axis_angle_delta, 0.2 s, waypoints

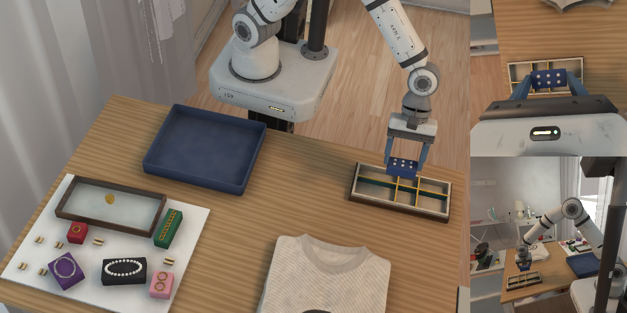R 331 504 137, 36 6 -93, 10 -99 -2, 72. Base. Camera 1380 476 1248, -61 -25 -75, -38 92 0

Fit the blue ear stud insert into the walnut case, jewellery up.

position: -3.1 5.8 -0.4; rotation: -0.82 -0.35 -0.45 1.2; gripper: 6.6
base: 0.0 0.0 0.0
